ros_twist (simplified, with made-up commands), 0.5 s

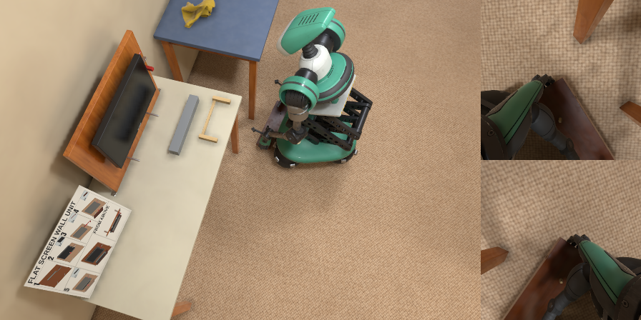R 319 -142 125, 11 72 -69, 6 -70 -71, 96, tips 15 -36 107, 21 130 107, 4 131 108, -12 130 105, -31 125 83. L 316 136 128, 15 -72 -68, -1 -69 73, 96, tips 15 36 106, 21 -129 107, 4 -131 108, -13 -131 105, -31 -125 83. Base. Camera 6 1121 2302, 17 -32 -93, -91 -42 -2

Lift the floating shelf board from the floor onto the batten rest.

right_twist: {linear: {x: 0.000, y: 0.000, z: 0.000}, angular: {x: 0.00, y: 0.00, z: 0.00}}
right_gripper: {position: 0.096}
right_thumb: {thumb_x: 0.000, thumb_y: 0.000, thumb_z: 0.000}
right_index: {index_x: 0.000, index_y: 0.000, index_z: 0.000}
right_middle: {middle_x: 0.000, middle_y: -0.001, middle_z: 0.002}
right_ring: {ring_x: -0.003, ring_y: 0.003, ring_z: -0.001}
right_little: {little_x: 0.000, little_y: 0.000, little_z: 0.000}
left_twist: {linear: {x: 0.001, y: 0.001, z: 0.000}, angular: {x: 0.00, y: 0.00, z: -0.01}}
left_gripper: {position: 0.096}
left_thumb: {thumb_x: 0.000, thumb_y: 0.000, thumb_z: 0.000}
left_index: {index_x: 0.000, index_y: 0.000, index_z: 0.000}
left_middle: {middle_x: 0.002, middle_y: 0.002, middle_z: 0.000}
left_ring: {ring_x: 0.000, ring_y: 0.000, ring_z: 0.000}
left_little: {little_x: 0.000, little_y: 0.000, little_z: 0.000}
cmd_vel: {linear: {x: -0.038, y: 0.104}, angular: {z: 0.062}}
